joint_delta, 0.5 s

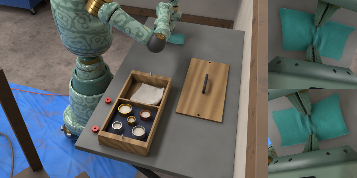R joints 65 39 -73 114 91 -98 46, 447 -113 23, 14 20 -97, 81 -59 -1, 2. L joints 77 4 -79 67 111 -102 -34, 497 -45 23, -15 -20 -97, -81 58 1, 4. Torso joints 312. Base. Camera -61 -1474 952, 17 71 -68, 97 -24 -1

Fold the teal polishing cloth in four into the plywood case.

R493498497500490504501550 L500500500500500500500496 B500500500
